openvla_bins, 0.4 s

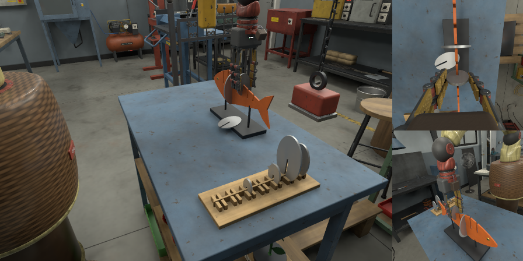R 166 -168 859, 4 87 49, 92 -23 33, 50. Base. Camera 459, -3 -87 -50

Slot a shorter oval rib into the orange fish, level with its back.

129 150 141 128 128 128 72 128 128 128
